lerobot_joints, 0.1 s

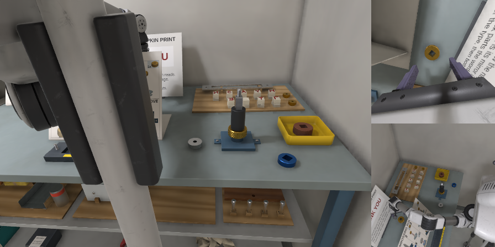R joints -39 124 123 87 51 65 31, 809 29 122, 1 0 -100, 87 50 1, 79. Torso joints 672. Base. Camera -75 -261 407, 87 13 -48, 11 -99 -7
{"j1.pos": -38.7, "j2.pos": 123.6, "j3.pos": 122.6, "j4.pos": 87.1, "j5.pos": 50.7, "j6.pos": 64.7, "j7.pos": 30.6, "grip.pos": 71, "t1.pos": 671.8, "forward.pos": 0.0, "left.pos": 0.0, "turn_left.pos": 0.0}

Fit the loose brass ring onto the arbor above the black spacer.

{"j1.pos": -38.6, "j2.pos": 122.1, "j3.pos": 122.8, "j4.pos": 87.5, "j5.pos": 52.2, "j6.pos": 64.0, "j7.pos": 29.6, "grip.pos": 71, "t1.pos": 672.1, "forward.pos": 0.0, "left.pos": -0.1, "turn_left.pos": 0.0}
